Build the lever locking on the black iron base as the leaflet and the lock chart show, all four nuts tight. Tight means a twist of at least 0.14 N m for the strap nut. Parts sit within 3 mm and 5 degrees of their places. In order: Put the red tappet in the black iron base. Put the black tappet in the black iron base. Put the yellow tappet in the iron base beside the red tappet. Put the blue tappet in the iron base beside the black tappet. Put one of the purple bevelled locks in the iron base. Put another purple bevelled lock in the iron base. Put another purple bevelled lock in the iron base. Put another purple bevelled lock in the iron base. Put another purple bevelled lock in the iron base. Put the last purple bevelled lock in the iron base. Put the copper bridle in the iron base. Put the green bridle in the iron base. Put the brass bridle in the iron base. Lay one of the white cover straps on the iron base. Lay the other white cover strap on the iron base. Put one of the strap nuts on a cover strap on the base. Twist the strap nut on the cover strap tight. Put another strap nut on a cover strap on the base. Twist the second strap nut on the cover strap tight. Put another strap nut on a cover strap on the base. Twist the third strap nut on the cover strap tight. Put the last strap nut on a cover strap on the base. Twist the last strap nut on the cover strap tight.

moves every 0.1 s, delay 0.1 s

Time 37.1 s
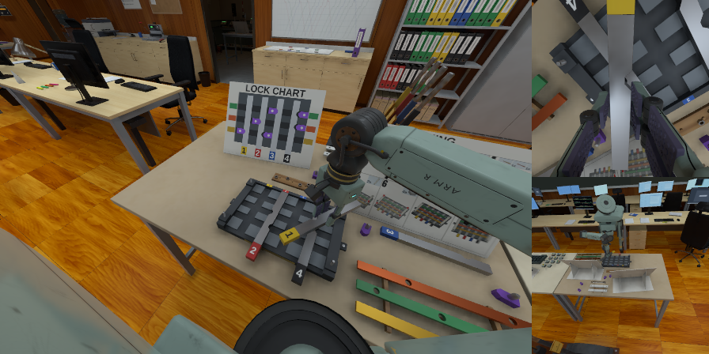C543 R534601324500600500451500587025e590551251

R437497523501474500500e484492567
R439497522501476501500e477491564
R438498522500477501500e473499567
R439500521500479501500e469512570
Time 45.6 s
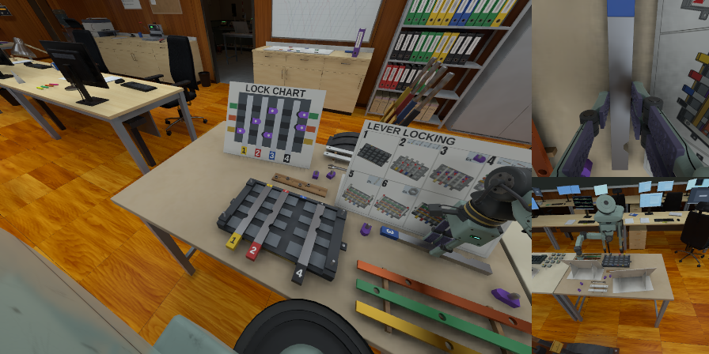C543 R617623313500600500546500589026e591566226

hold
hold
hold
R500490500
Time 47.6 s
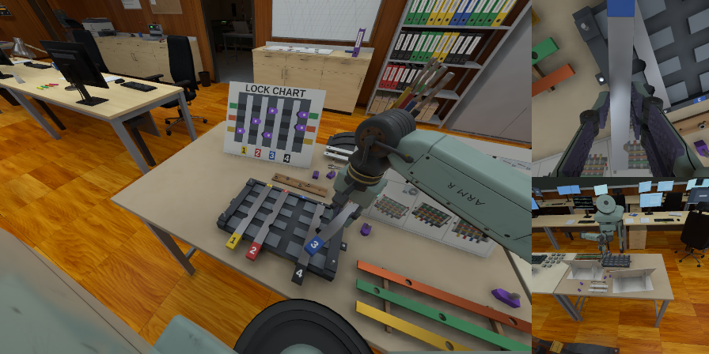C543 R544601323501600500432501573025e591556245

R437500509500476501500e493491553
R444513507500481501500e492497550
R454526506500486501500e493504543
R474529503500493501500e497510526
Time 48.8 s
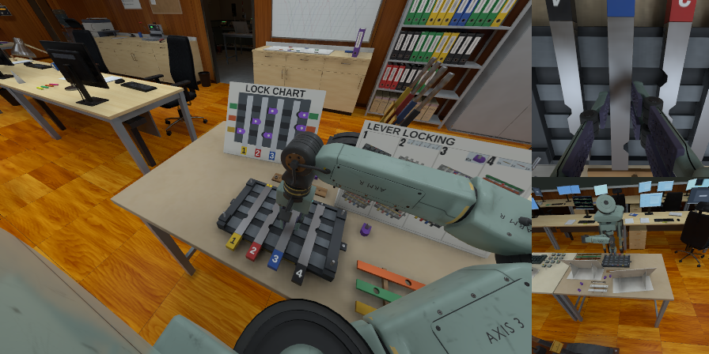C543 R515615327501600500410501543025e588556274

R498502501496500492500
R499502501497500493500
R499501500498500496500
R499501500
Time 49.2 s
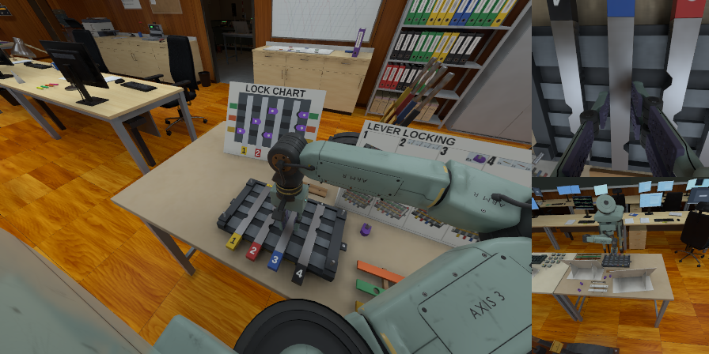C543 R515617327511599495411512544025e584552281

R499500500
R499499500
R499498500503500504500
R501499499505500509500
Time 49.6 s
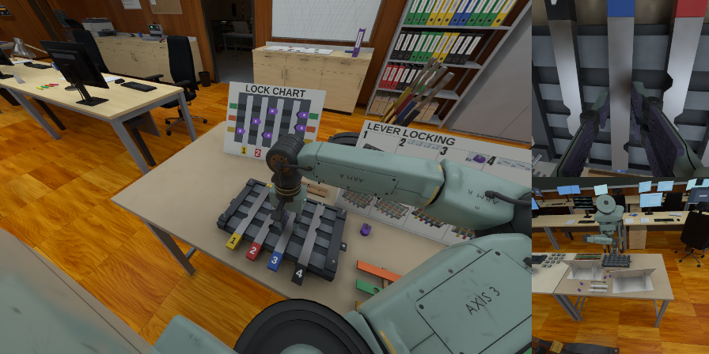C543 R514618327511599494411512543025e584552282

R501499499505500509500
R501500499503500506500
R501501500
R501502500
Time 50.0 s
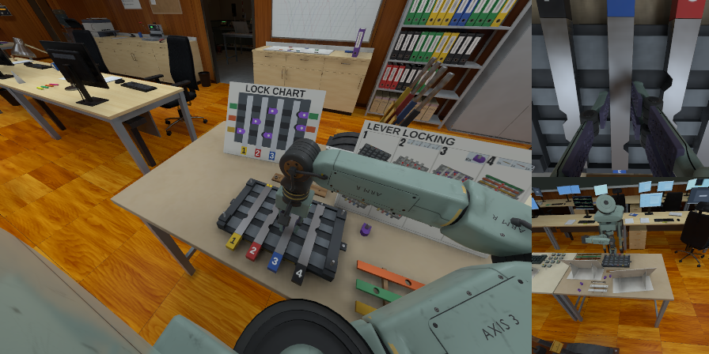C543 R515619327500600500410500544025e588558274

hold
hold
R500497500
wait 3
R500500500500500500510
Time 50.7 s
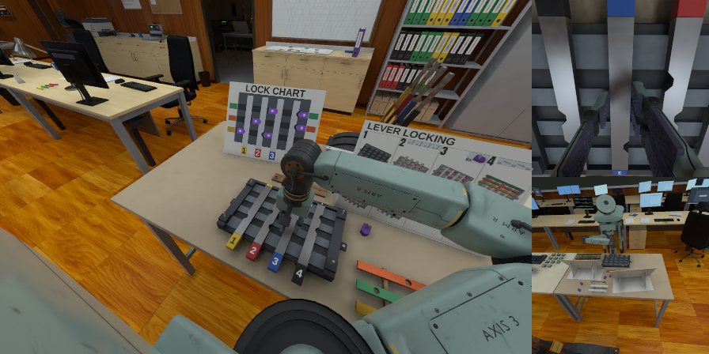C543 R515619327500600500410500544025e589558274

hold
R500500499
R500501499
R500497499
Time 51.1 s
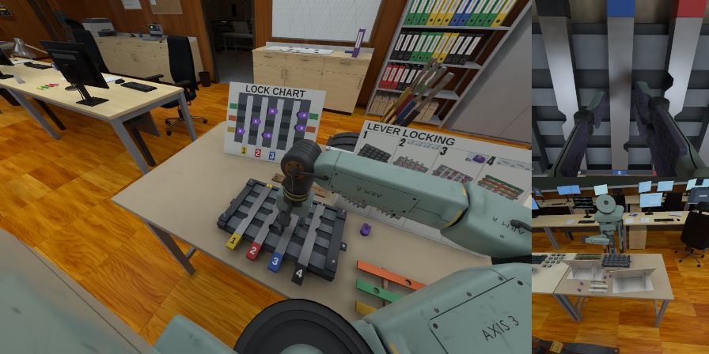C543 R515619327500600500410500544036e589558274

R500486500
R501474500500505500492
R505467500500520500500
R510467500500533500500
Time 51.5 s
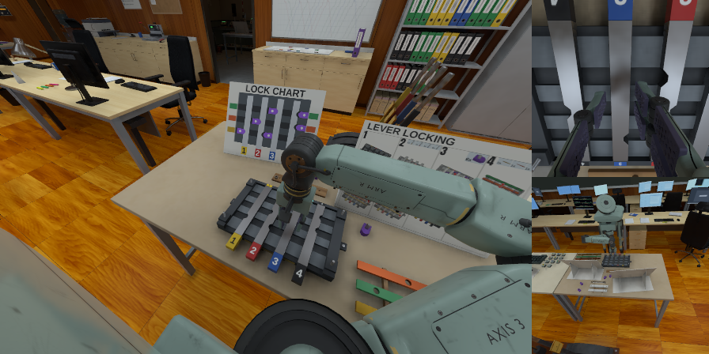C543 R515613327500600500411500546036e588556273

R517473501500540500500
R524483501499541500500e502492478
R528492501500540500500e505502478
R529497501500541500500
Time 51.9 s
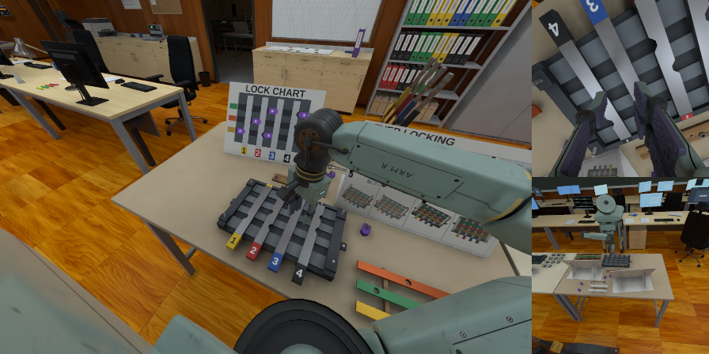C543 R522602327500600500447500585030e588548265

R527499501500541500500
R526500501500541500500e503503482
R526500500500541500500e503505484
R526501501500542500500e500498483
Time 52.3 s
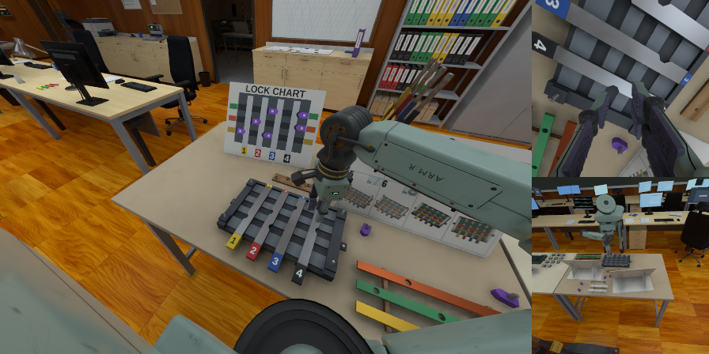C543 R534601327500600500504500600028e589548256

R526500501500542499500e501502486
R526500501500542499500e501503487
R525500501500541500500e498496485
R526499500500541500500e497494486
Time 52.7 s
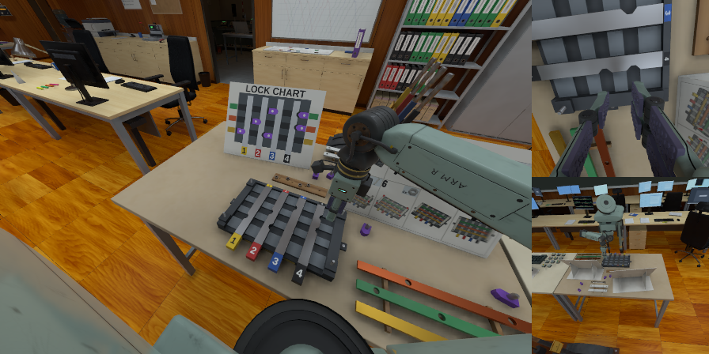C543 R545601328500600500561500580028e589549249

R525499500500541500500e501504490
R526500501500541500500e500502490
R527501501500541499500e498497490
R529500501500542499500e501504492
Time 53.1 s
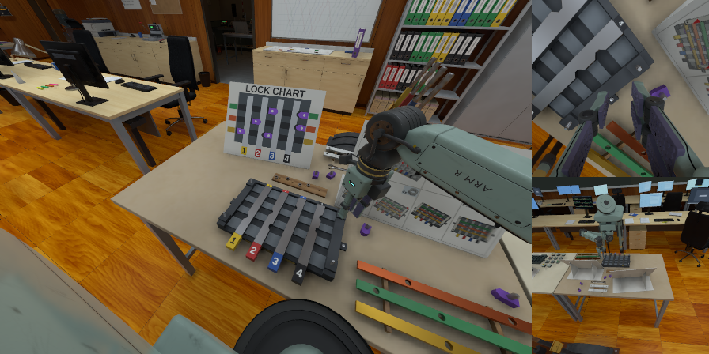C543 R555601328499600500595501532028e589548244

R529500501500541500500e501504493
R531504501500541500500e498498492
R530511501500540499500
R526518501500535499500
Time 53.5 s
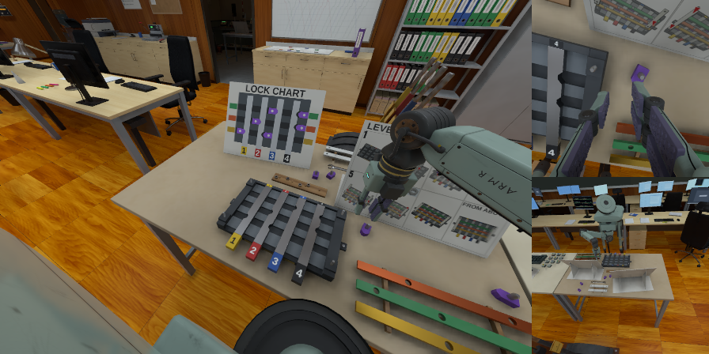C543 R568602328499600500596500471028e588548240

R518522500500523500500
R508521500500511500500
R503512500
hold
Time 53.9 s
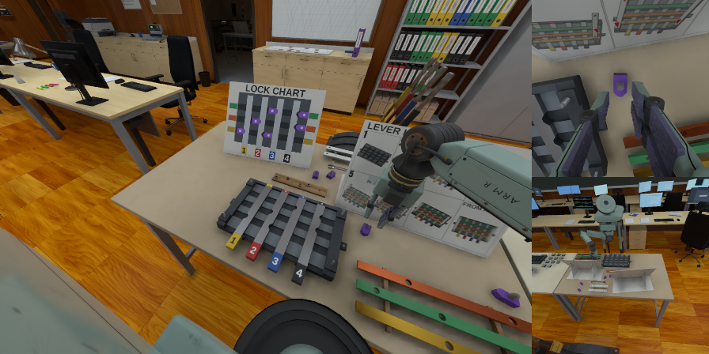C543 R576610328499600500579500439028e588549239

R500500500
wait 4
R500501500
hold
hold
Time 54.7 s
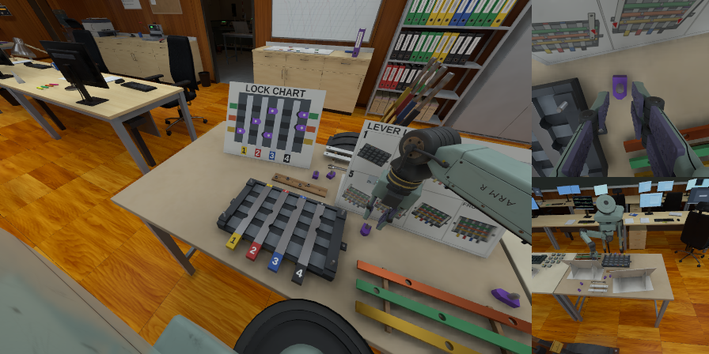C543 R576611328500600500579500439028e589549239

hold
R499511500
R499522500
R500524501
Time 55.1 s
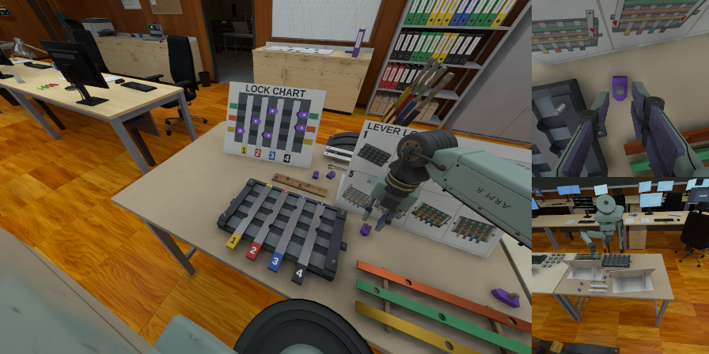C543 R576614328500600500579500439028e589550239

R500517501
R500509500
hold
R500500500
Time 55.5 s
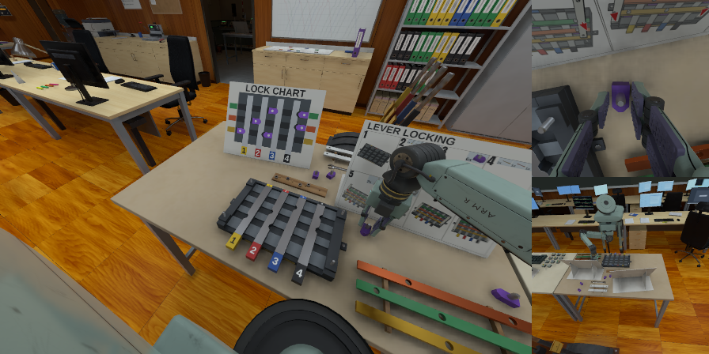C543 R576621329500600500579500439028e590553240

hold
R500500500500500500472
hold
hold
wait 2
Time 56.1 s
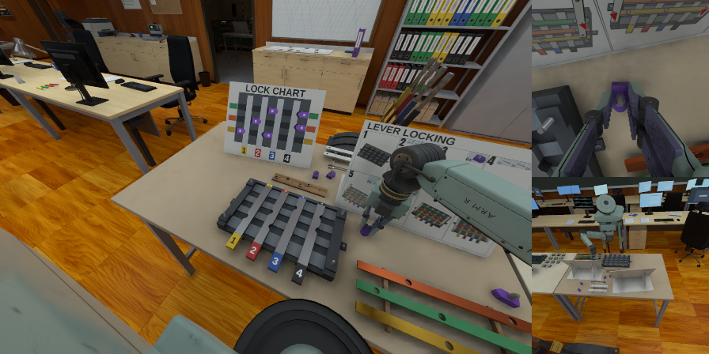C543 R576621329500600500579500439015e590553240

hold
hold
hold
hold
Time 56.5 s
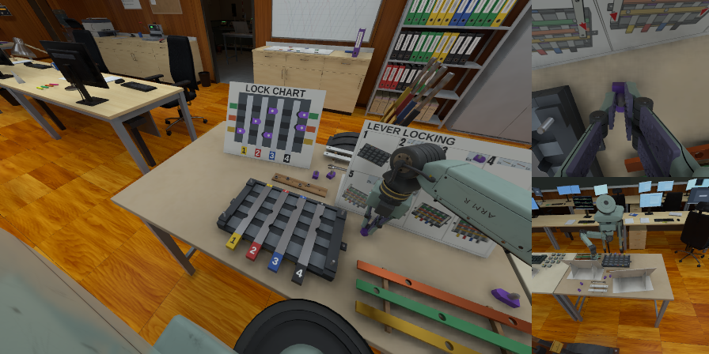C543 R576621329500600500579500439010e590553240

hold
hold
hold
R500491500
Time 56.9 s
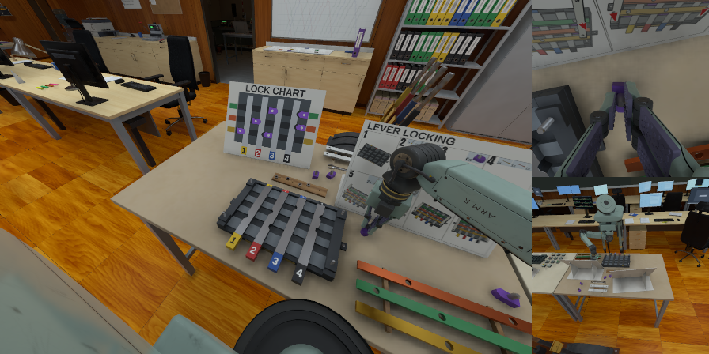C543 R576621329500600500579500439009e590553240

R499480500500503500500
R497466501500514499500e497490499
R493457501500528500500e497490501
R481462503500539500500e499494507
